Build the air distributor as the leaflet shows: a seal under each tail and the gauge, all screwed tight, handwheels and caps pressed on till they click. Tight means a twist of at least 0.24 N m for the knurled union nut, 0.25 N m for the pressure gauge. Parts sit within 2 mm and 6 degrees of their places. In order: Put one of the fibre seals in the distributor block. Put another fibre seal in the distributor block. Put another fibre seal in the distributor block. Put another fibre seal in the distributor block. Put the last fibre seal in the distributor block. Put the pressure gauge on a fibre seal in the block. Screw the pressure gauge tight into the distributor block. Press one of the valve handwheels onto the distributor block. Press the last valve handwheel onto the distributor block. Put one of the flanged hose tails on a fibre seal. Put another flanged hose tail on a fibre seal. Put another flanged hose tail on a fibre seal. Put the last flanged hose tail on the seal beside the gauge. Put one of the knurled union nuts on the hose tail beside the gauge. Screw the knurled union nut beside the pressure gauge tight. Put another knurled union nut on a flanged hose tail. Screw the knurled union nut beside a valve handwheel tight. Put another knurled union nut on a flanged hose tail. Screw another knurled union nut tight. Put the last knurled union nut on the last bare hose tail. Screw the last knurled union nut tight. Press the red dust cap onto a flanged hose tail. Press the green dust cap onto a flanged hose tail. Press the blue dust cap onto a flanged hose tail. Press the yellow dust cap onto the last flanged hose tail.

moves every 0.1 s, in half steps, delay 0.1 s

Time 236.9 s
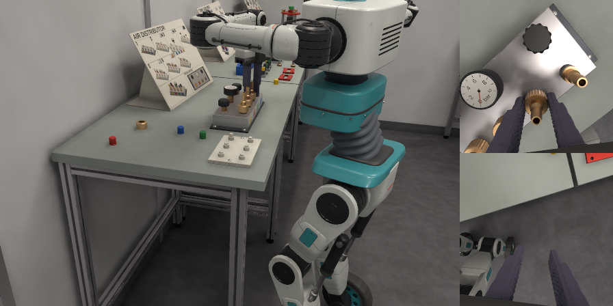C526 R593599674500600500563500578040e665555669 L521623614501600499580500560036e484555549

L501500502502608501500e500496500
L501500502500608500500
L501500502500610500500
L501500502500610500500
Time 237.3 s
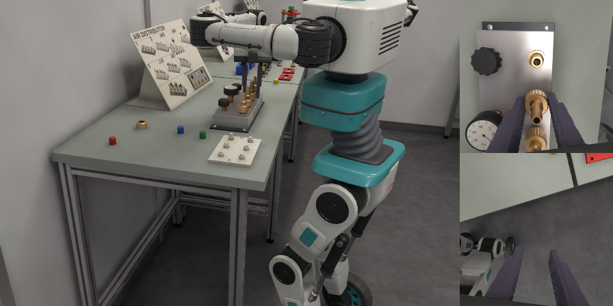C526 R593598674500600500563500578040e665554669 L521623614500600499598500482036e484555549

L501500502500610500500e500496500
L501500502501610498500
L501500502501608498500
L501500502500608500500
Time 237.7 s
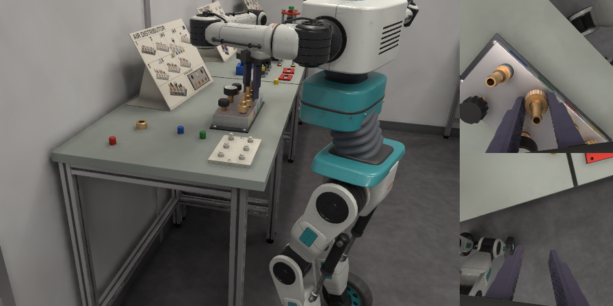C526 R593598674500600500563500578040e665554669 L521623614499600500553500415036e484555549

L503500503500610500500e501492504
L504500501500610500500
L502500501500610500500
L502500501498610499500
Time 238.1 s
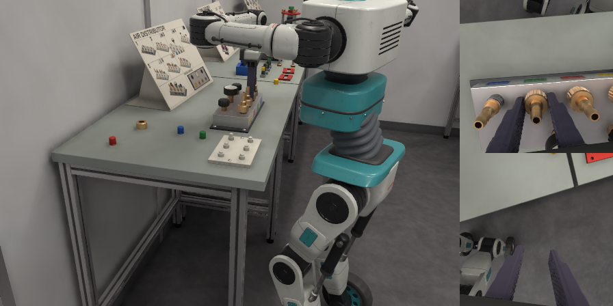C526 R593599674500600500563500578040e665554669 L521623614499600500473500404036e484554549

L502500501498608499500
L502500501500608500500e499494502
L502500501500610500500
L502500501500610500500
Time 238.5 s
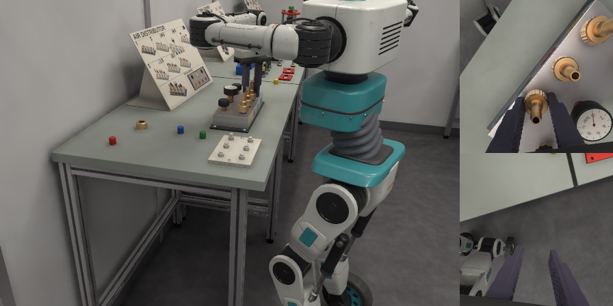C526 R593599674500600500563500578040e665554669 L521623615500600501411500455036e483555549

L502500501500592500500
L502500501500550500500
hold
hold
